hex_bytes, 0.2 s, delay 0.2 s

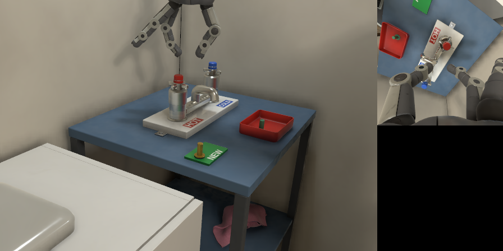R 8 178 928, -1 100 0, -99 -1 11, 33, tips 0 -29 176, 30 124 158, 0 27 178, -30 124 157. Base. Camera 369, 2 38 92, 100 -4 0

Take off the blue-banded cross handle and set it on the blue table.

74A7C87F47FF8029C9C80800800800800800800800800800800800800800800800
